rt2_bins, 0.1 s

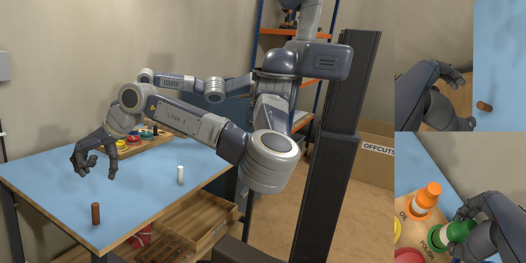R 742 -11 100, 0 0 -100, 98 18 0, 32, tips 15 22 124, 24 69 125, 7 70 125, -10 43 56, -22 42 51. L 456 478 153, 0 1 -100, -98 -19 -1, 56, tips 15 -11 124, 24 -82 125, 7 -82 125, -10 -40 66, -21 -39 60. Base. Camera 17 983 501, 32 -89 -33, -93 -36 7

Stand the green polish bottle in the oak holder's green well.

0 128 128 126 128 128 128 208 128 128 128 128 128 128 128 128 128 128 128 128 128 128 128 128 128 128 128 128 128 106 128 128 128 128 128 128 128 128 128 128 128 128 128 128 128 128 128 128
